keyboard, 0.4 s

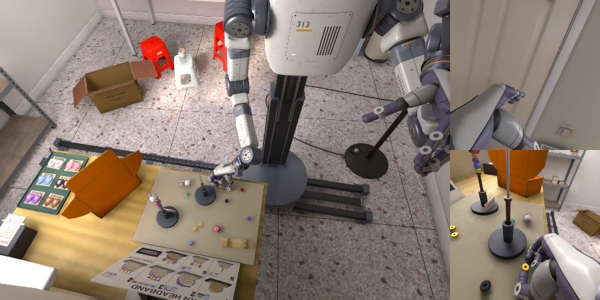R -73 1028 469, -17 88 -44, -93 0 37, 11, tips 17 29 106, 17 66 107, 7 44 74, -10 40 66, -22 39 60. L 258 354 246, -81 46 -37, -28 25 93, 96, tips 15 12 123, 21 -106 124, 4 -106 125, -13 -107 122, -28 -104 102. Base. Camera 1032, -4 84 54, 100 5 0

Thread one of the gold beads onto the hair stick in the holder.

R> x7 thumb 0 5 0 index 0 -5 1
